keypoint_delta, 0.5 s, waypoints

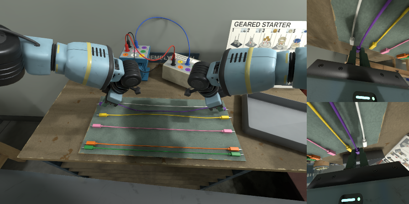R 284 446 338, 62 79 -3, 9 -4 99, 11. L -212 447 364, -64 77 2, 2 5 -100, 11. Base. Camera 1348, 0 77 63, 100 0 0

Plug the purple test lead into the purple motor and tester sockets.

R536405535392547534396545510 L493386547593547538580541512 B500500500
